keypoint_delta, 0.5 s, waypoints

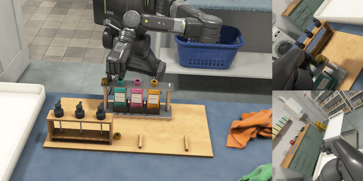R -407 396 1277, 15 18 -97, -98 17 -12, 96, tips 15 -12 123, 21 106 124, 4 106 125, -13 107 122, -28 104 102. L -64 761 1158, 0 100 0, 47 0 88, 40, tips 15 -6 124, 15 -79 126, 7 -44 74, -10 -41 66, -21 -39 60. Base. Camera 933, 2 59 81, 100 -3 0

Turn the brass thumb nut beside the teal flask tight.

R499501497 L476501499503500507496500495t500499500i500485498m500500500r500500499l500500500 B500500500
